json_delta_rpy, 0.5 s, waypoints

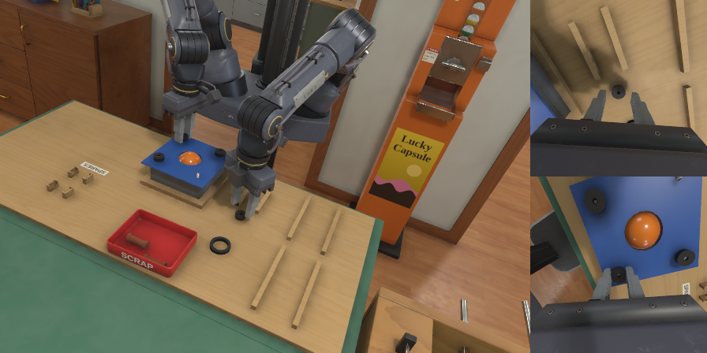R 459 -140 93, 0 0 -100, 92 -39 0, 23. L 612 54 52, -1 0 -100, 61 80 0, 40. Base. Camera 1283 116 634, -81 -3 -59, -17 97 18

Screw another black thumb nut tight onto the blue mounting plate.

{"right": {"position": {"x": 0.7, "y": 0.6, "z": -0.7}, "rotation": {"roll": 0.2, "pitch": -0.1, "yaw": -17.2}, "grip": 0.30}, "left": {"position": {"x": 0.1, "y": 0.2, "z": 0.2}}}
